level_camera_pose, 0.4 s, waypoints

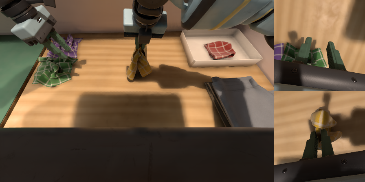R 12 255 327, -9 94 34, 100 8 5, 10. L -269 271 311, 25 97 0, 0 0 -100, 33. Base. Head 0 62. Camera 1220, 0 88 47, 100 0 0
R503564332491594534600508505010 L433568328525597500500500400033 B500500500 E500500

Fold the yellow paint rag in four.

R508559335489593534599511504006
